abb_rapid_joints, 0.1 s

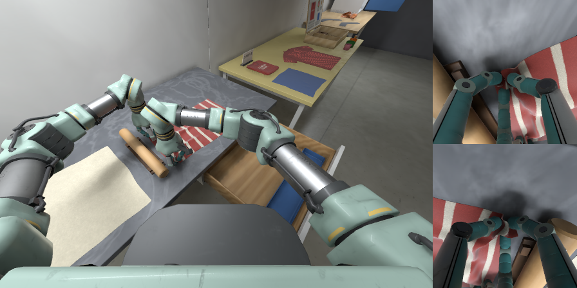R joints 77 -13 -87 69 -141 111 106, 452 168 875, 0 0 -100, -49 87 0, 14, tips 0 -14 146, 11 7 147, -16 10 146. L joints 73 38 -73 73 -141 112 -34, 589 297 875, 1 0 -100, 86 -50 1, 14, tips 0 13 146, 12 -6 147, -15 -10 146. Torso joints 368. Base. Head 0 50. Camera 102 2 1398, 64 0 -77, 0 -100 0
T_ROB_R: MoveAbsJ [76.8,-13.0,-86.6,69.2,-140.5,111.2,106.2], vmax, fine, tool0;
T_ROB_R: g_MoveTo 14.5;
T_ROB_R: Set_thumb [0.0,-14.4,146.2];
T_ROB_R: Set_index [11.1,6.6,146.8];
T_ROB_R: Set_middle [-15.7,9.6,146.2];
T_ROB_L: MoveAbsJ [72.9,38.4,-72.8,73.2,-141.3,111.6,-34.2], vmax, fine, tool0;
T_ROB_L: g_MoveTo 13.5;
T_ROB_L: Set_thumb [0.0,12.9,146.3];
T_ROB_L: Set_index [12.2,-6.4,146.9];
T_ROB_L: Set_middle [-14.5,-10.0,146.1];
Set_torso [368.4];
Set_base [0.0,0.0,0.0];
Set_head [-0.1,50.1];

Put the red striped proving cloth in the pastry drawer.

T_ROB_R: MoveAbsJ [76.6,-13.6,-86.6,67.5,-140.3,110.8,105.3], vmax, fine, tool0;
T_ROB_R: g_MoveTo 6.3;
T_ROB_R: Set_thumb [0.0,-10.3,146.2];
T_ROB_R: Set_index [7.4,4.1,146.0];
T_ROB_R: Set_middle [-12.6,7.1,146.1];
T_ROB_L: MoveAbsJ [72.2,38.4,-72.8,74.0,-141.4,111.4,-33.3], vmax, fine, tool0;
T_ROB_L: g_MoveTo 0.0;
T_ROB_L: Set_thumb [0.0,8.8,146.8];
T_ROB_L: Set_index [7.2,-4.4,146.4];
T_ROB_L: Set_middle [-11.6,-7.0,146.6];
